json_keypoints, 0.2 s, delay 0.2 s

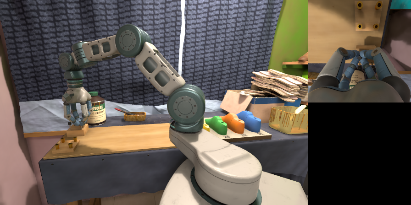R 652 6 75, 0 0 -100, 100 -7 0, 8, tips 0 -13 157, 14 0 157, 0 14 157, -13 0 157. Base. Camera 55 339 324, 51 -82 -25, -85 -53 1
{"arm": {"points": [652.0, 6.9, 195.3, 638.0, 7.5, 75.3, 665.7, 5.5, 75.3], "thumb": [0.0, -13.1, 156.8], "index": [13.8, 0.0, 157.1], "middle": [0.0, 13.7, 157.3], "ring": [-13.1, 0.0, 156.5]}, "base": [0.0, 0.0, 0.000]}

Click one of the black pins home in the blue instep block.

{"arm": {"points": [652.3, 7.2, 212.7, 642.1, 7.2, 92.7, 662.0, 5.8, 92.7], "thumb": [0.0, 2.1, 148.5], "index": [-9.6, 0.0, 143.0], "middle": [0.0, -9.9, 142.7], "ring": [7.9, 0.0, 143.0]}, "base": [0.2, 0.0, 0.000]}
